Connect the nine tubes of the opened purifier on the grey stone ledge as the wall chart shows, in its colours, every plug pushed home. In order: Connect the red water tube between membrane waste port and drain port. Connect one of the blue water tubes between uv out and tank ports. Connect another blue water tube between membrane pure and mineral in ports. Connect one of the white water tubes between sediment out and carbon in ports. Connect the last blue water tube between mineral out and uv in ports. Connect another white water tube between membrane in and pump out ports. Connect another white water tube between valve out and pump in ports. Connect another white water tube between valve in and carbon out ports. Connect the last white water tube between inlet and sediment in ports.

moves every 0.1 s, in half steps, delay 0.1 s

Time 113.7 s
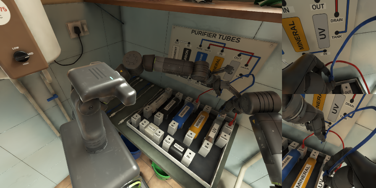C540 R598610347482596522572497569006t514535624i524556626m506556625r490543556l478541551e578593246 L607608378548585476446507416001t516464623i516441626m507455563r490457556l478458551e493571389

R544576461499506497500 L542596476503484499500e560588470
R532570470499506497500 L530586481503486499500t501473488i506530486e550588479
R520556479e499522483 L519566488503488499500t501476490i505527488m500500499e534572486
R510534487 L509540493t500484494i504520493e520552491
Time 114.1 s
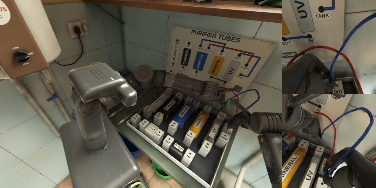C540 R608625339484596523575497566006t514535624i524556626m506556625r490543556l478541551e578601238 L617627373549585483454508411001t516464623i516441626m507455563r490457556l478458551e505585382

R501516494500502500500 Lt500487495i503516494
L497504501
hold
hold
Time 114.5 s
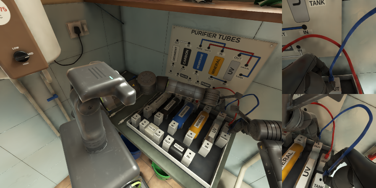C540 R610630337484596523576497565006t514535624i524556626m506556625r490543556l478541551e577602236 L619632372550585485457509410002t515465623i517441626m507455562r490457556l478458551e508592382

hold
hold
R496496502
R495494504 L493498503
hold
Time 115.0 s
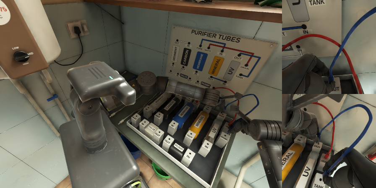C540 R610630337484596523576497565006t514535624i524556626m506556625r490543556l478541551e577602236 L619632372550585485457509410002t514465623i516441626m507455562r490457556l478458551e508592382

R496496502
hold
Lt503486496i502515495
hold
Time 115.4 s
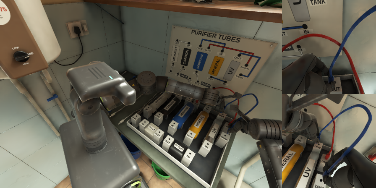C540 R610630338484596523576497565006t514535624i524556626m506556625r490543556l478541551e577602236 L619632373550585485457509410002t514465623i516441626m507455562r490457556l478458551e507592382

hold
hold
hold
hold
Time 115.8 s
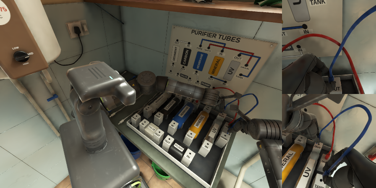C540 R610630337484596523576497565006t514535624i524556626m506556625r490543556l478541551e577602236 L619632373550585485457509410002t515465624i517441626m507455562r490457556l478458551e507592382

hold
hold
hold
hold
hold
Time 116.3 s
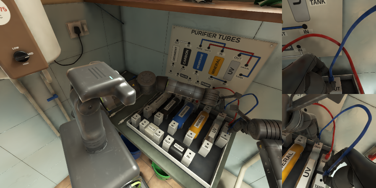C540 R610630337484596523576497565006t514535624i524556626m506556625r490543556l478541551e577602236 L619632373550585485457509410002t515465624i517441626m507455562r490457556l478458551e507592382

hold
hold
Rt504518494i497487495
hold
hold
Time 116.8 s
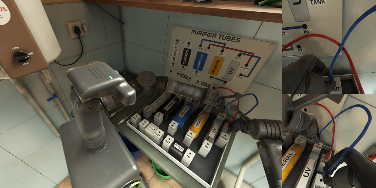C540 R610630337484596523576497565006t515535624i524556626m506556625r490543556l478541551e577602236 L619632373550585485457509410002t515465624i517441626m507455562r490457556l478458551e507592382

hold
hold
hold
Lt503486495
hold
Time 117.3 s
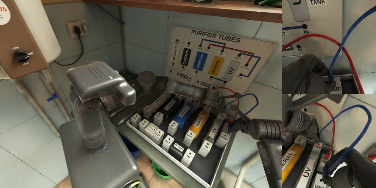C540 R610630337484596523576497565006t515535625i524556626m506556625r490543556l478541551e577602236 L619632373550585485457509410002t516465624i517441626m507455562r490457556l478458551e507592382

hold
hold
hold
hold
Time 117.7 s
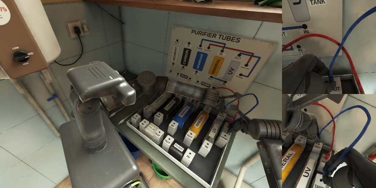C540 R610630337484596523576497565006t515535625i524556626m506556625r490543556l478541551e577602236 L619632373550585485457509410002t517465624i517441626m507455562r490457556l478458551e507592382

hold
hold
hold
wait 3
Rt502518494m500493497
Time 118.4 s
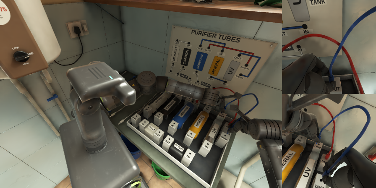C540 R610630337484596523576497565006t515535625i524556626m506556625r490543556l478541551e577602236 L619632373550585485457509410002t517465624i517441626m507455562r490457556l478458551e507592382

hold
hold
hold
hold
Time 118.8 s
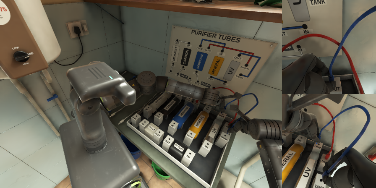C540 R610630337484596523576497565006t515535625i524555626m506556625r490543556l478541551e577602236 L619632373550585485457509410002t517465624i517441626m507455562r490457556l478458551e507592382

hold
hold
hold
hold
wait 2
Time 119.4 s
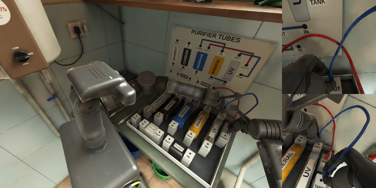C540 R610630337484596523576497565006t514535625i524555626m506556625r490543556l478541551e577602236 L619632373550585485457509410002t517465624i517441626m507455562r490457556l478458551e507592382

hold
hold
hold
Lt500487495i501516494
hold
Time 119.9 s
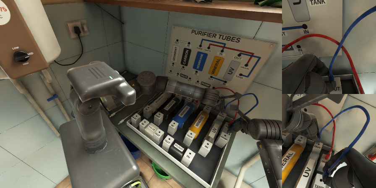C540 R610630337484596523576497565006t514535625i524555626m506556625r490543556l478541551e577602236 L619632373550585485457509410002t517465624i516441626m507455562r490457556l478458551e507592382

hold
hold
hold
hold
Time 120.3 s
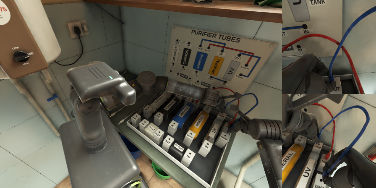C540 R610630337484596523576497565006t514535625i524555626m506556625r490543556l478541551e577602236 L619632373550585485457509410002t517465624i516441626m507455562r490457556l478458551e507592382

hold
hold
hold
hold
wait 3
